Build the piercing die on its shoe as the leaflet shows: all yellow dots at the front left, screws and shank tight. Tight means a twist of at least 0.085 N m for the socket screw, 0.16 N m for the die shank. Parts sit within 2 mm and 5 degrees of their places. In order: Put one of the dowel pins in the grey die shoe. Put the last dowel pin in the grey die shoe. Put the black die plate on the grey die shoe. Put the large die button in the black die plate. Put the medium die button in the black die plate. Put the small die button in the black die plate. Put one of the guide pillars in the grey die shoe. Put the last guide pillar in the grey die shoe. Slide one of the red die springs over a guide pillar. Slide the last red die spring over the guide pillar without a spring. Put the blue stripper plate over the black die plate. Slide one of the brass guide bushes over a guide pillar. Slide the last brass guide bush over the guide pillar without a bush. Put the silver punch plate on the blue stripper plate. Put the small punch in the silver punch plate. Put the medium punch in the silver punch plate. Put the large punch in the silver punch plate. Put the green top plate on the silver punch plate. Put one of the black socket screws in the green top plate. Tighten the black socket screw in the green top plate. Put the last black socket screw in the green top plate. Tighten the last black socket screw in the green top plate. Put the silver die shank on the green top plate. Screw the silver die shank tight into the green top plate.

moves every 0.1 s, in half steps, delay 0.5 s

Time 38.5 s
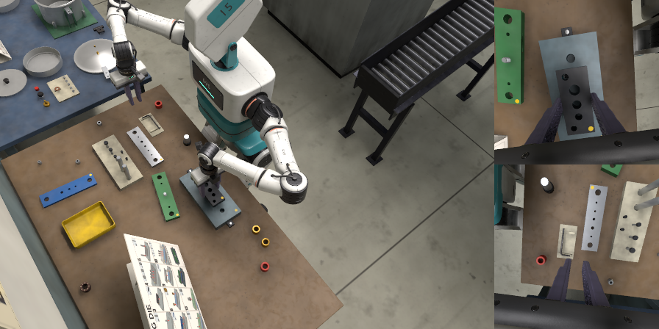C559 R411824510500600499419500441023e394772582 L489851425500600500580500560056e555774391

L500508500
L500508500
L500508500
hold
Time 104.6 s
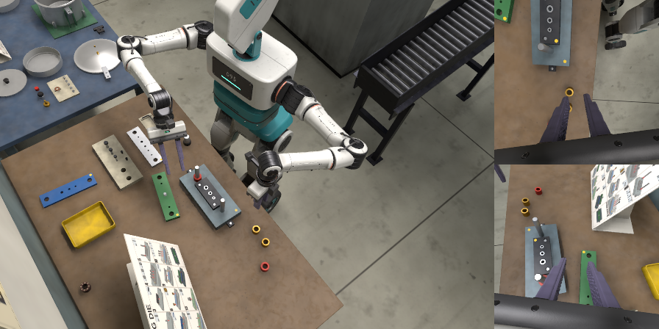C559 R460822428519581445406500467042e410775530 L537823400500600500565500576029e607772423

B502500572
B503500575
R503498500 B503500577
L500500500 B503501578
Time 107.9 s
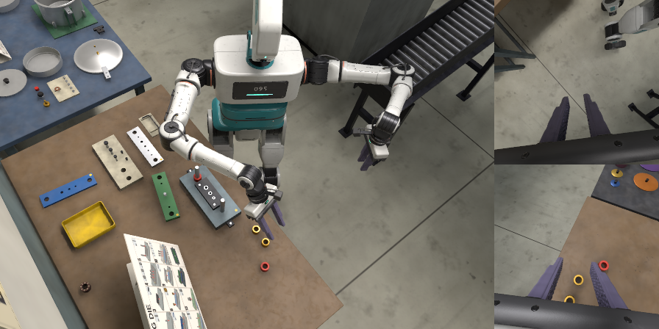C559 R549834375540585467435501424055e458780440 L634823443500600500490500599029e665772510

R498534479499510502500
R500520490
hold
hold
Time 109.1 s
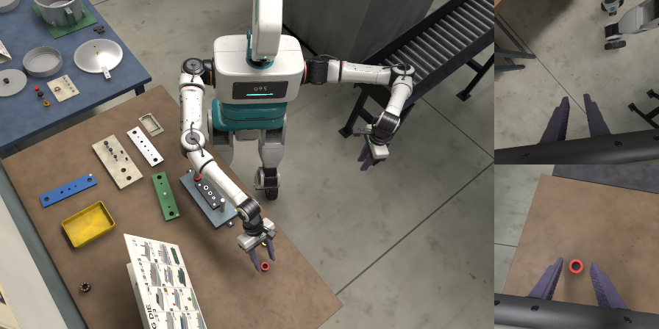C559 R542858355529588462420500440055e476792439 L634823443500600500490500599029e665772510

R500498500500500500464
hold
hold
hold
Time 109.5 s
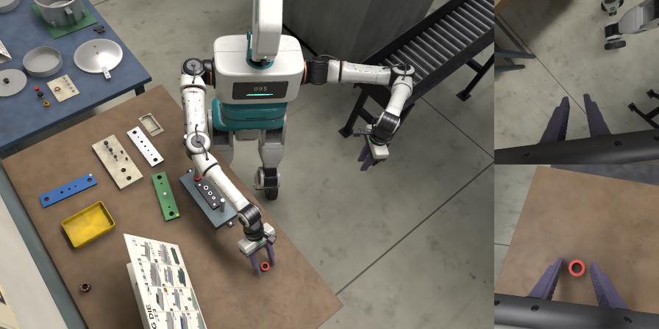C559 R543863354528588462420500440055e479795439 L634823443500600500490500599029e665772510

hold
hold
hold
R500488500
R500476500
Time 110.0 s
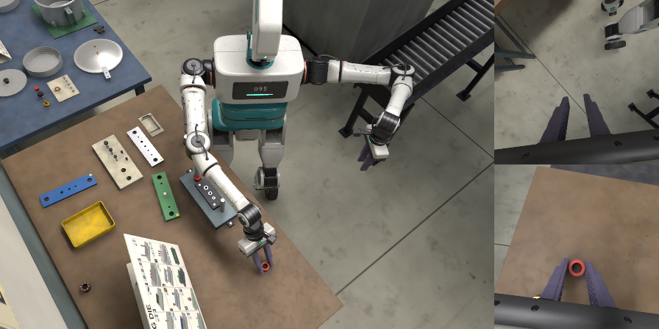C559 R543863354528588462420500440030e479795439 L634823443500600500490500599029e665772510

R500466500
R500464500
R500476500
hold
hold
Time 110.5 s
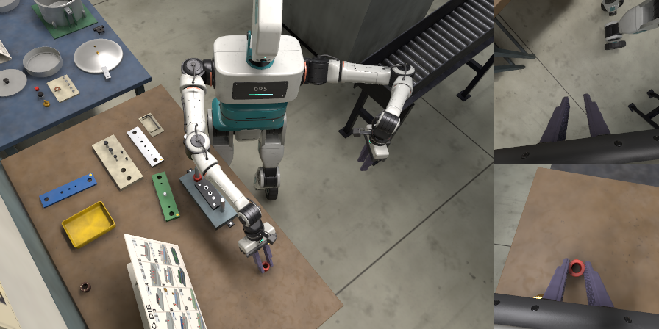C559 R543861354529588461420500440030e479794439 L634823443500600500490500599029e665772510

R494480508
R488458516
R477436528
R470426538
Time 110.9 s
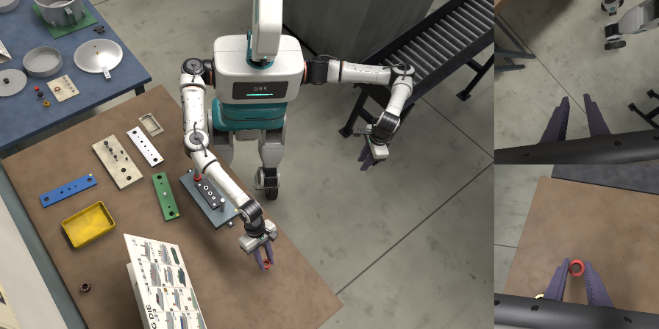C559 R543855354528588462420500440030e478791439 L634823443500600500490500599029e665772510

R462426549
R457436560
R449450567e413464521
R446464572e414470527
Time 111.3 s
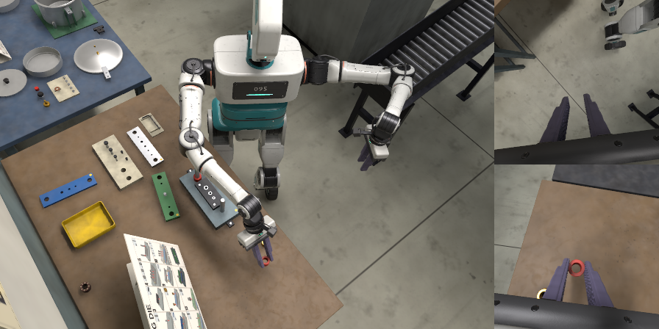C559 R541849356528588461420500440030e474788439 L634823443500600500490500599029e665772510

R444476575
R444480578
R443482580
R441482578
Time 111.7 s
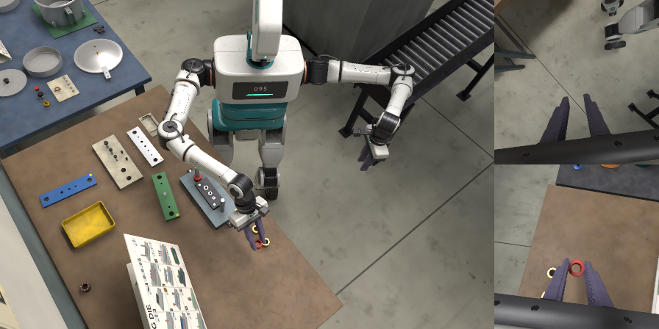C559 R533834367529587460420499441030e457779440 L634823443500600500490500599029e665772510

R442482577
R444484575
R451496565
R460512555
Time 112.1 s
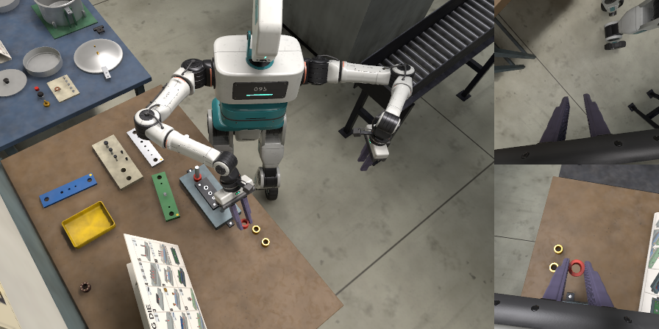C559 R520829384529587461420499441030e438775447 L634823443500600500490500599029e665772510

R473524537
R485526521
R494516508e493500507
R499506502
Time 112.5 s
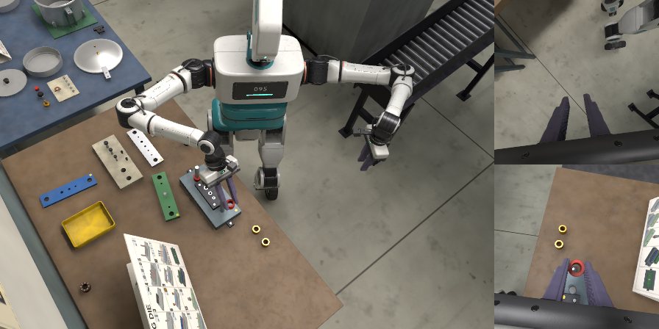C559 R508825400529587461420500440030e422774457 L634823443500600500490500599029e665772510

hold
hold
R498506499
R498514499
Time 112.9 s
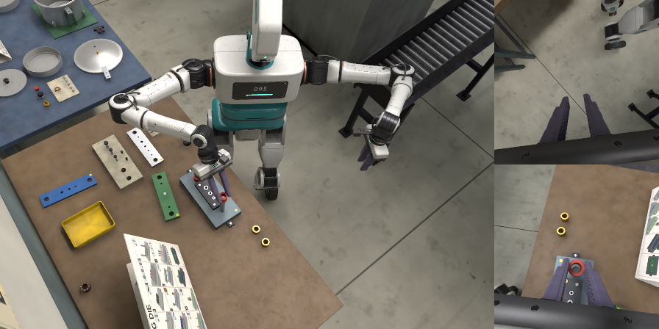C559 R503830407529588462420500440030e415776463 L633823443500600500490500599029e665772510

R498516499
R500516500
R500520500
R500526500
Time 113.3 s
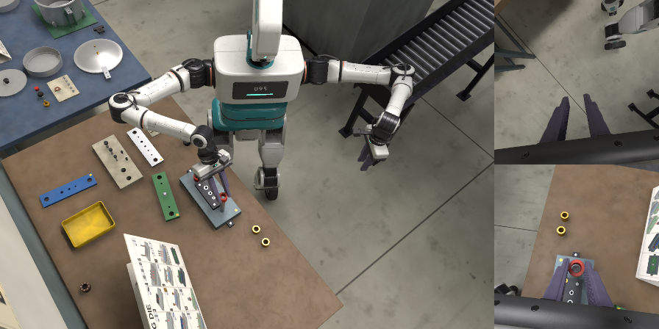C559 R503830407528588462420500440030e415776463 L634823443500600500490500599029e665772510

R499534502
R500544500
R500552500
R502556501
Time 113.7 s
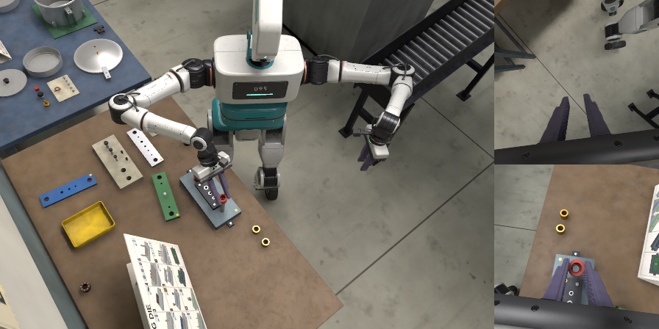C559 R502834407528588462420500440030e415778463 L634823443500600500490500599029e665772510

R502554501
R500548500e501514498
R500536500e498510499
R500526500e500508500
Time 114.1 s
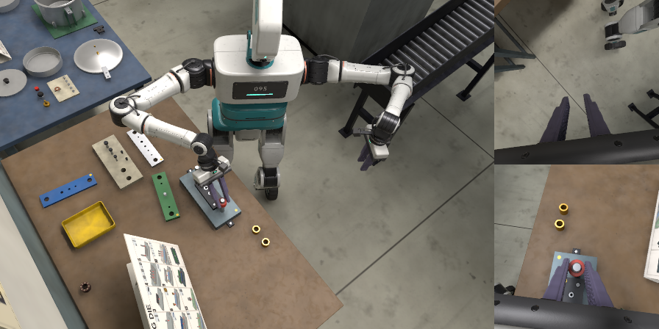C559 R502843407528588462420500440030e414782463 L634823443500600500490500599029e665772510

R500514500
hold
hold
R499500502500500500514
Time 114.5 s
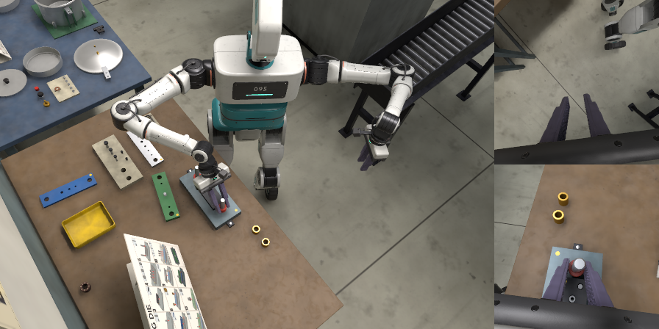C559 R502854407529588462420500440030e415785463 L634823443500600500490500599029e665772510

R500500500500500500512
hold
R500500500
hold
hold
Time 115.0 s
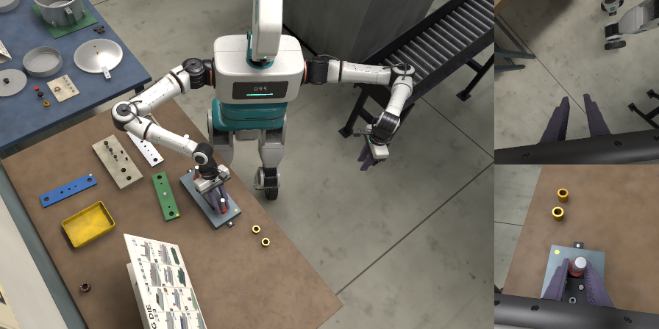C559 R503855407529588462420500440030e415786462 L634823443500600500490500599029e665772510

hold
hold
R498480499500500500538
R494456501500496500500
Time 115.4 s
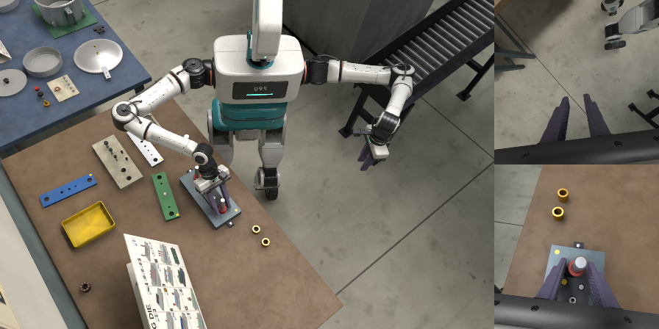C559 R503855407529588462420500440042e415786462 L634823443500600500490500599029e665772510

R470440508503486502500
R439436513508476506500
R413452514508470506500
R398474518507470507500
R390490520507470507500
R388498518509470509500
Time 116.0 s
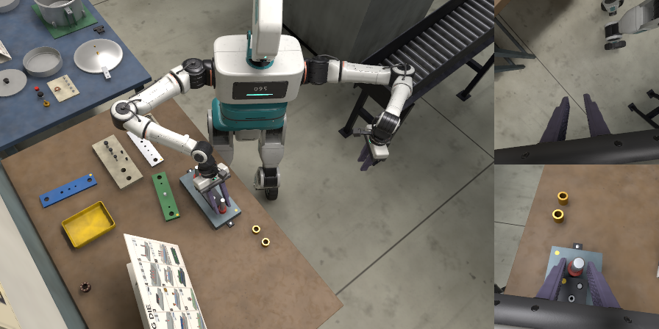C559 R502851407529588462420500439042e414784463 L634823443500600500490500599029e665772510

R388504518507470510500
R388506518506470509500
R388506518505470511500
R388506518505470511500
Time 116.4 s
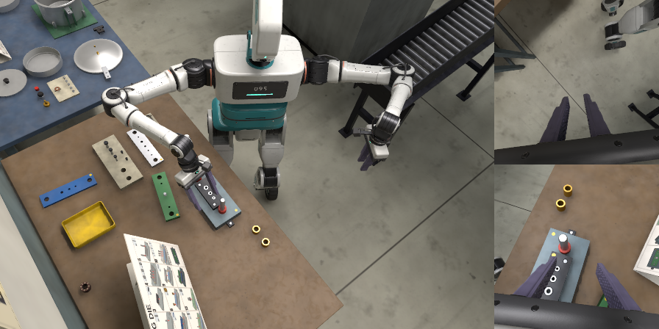C559 R482840411532591473436500423080e402782480 L633823443500600500490500599029e665772510

R388508518505470511500
R386508519503470512500
R387506517503470512500
R388506516502470511500
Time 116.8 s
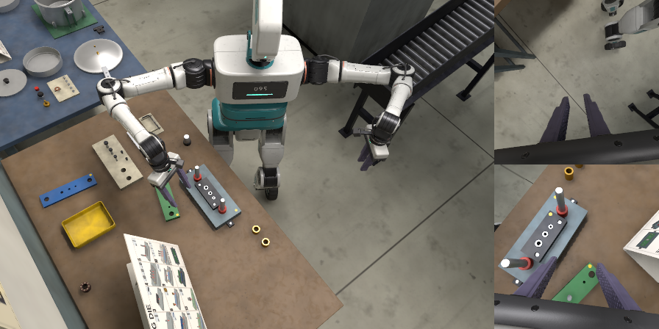C559 R457841415531594485455500411080e398784490 L634823443500600500490500599029e665772510

R387508517502470511500
R385508516501470513500
R386506514501470513500
R386506514501470513500
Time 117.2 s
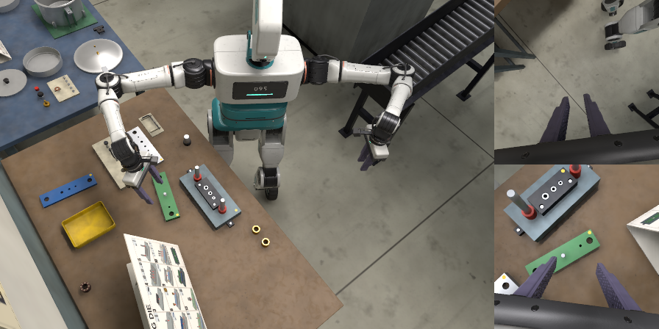C559 R436842418527596493474500404080e396785495 L634823443500600500490500599029e665772510

R386506514499470512500
R386508514499470512500e502492494 Le498500499
R386510514498470513500
R386512512496470512500
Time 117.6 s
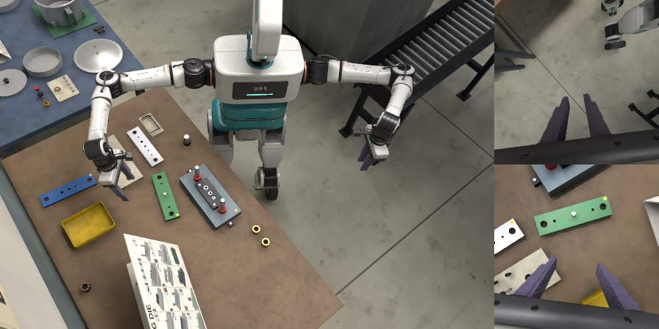C559 R408844422520598500499500400080e396785497 L634823443500600500490500599029e665772510

R389522511496470512500
R393532509495470514500
R408540508496474512500
R429544506497478510500
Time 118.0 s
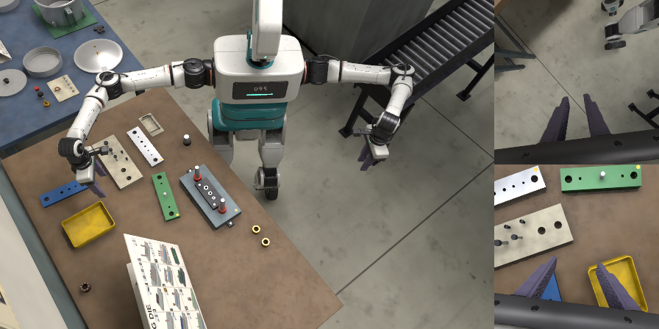C559 R383845426513599503521500402080e396784495 L633823443500600500490500599029e665772510

R453540501496484509500
R470534498497488508500
R484520498
hold
